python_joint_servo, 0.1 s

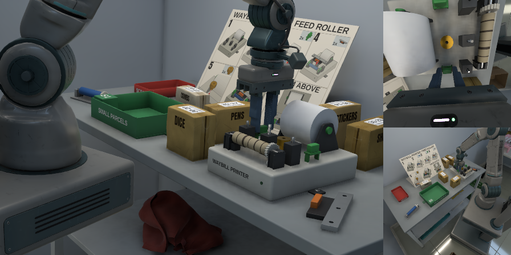R joints 54 24 25 117 -15 42 -92, 426 -236 84, 0 0 -100, -96 29 0, 26. Torso joints 478. Base. Camera -580 -784 399, 78 56 -28, 59 -80 5
arm.servo_j([0.942, 0.416, 0.443, 2.041, -0.259, 0.740, -1.611])
arm.gripper.move(0.026)
torso.move(0.478)
base.move(0.000, 0.000, 0.000)

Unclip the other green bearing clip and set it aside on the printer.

arm.servo_j([0.942, 0.417, 0.443, 2.042, -0.259, 0.738, -1.611])
arm.gripper.move(0.033)
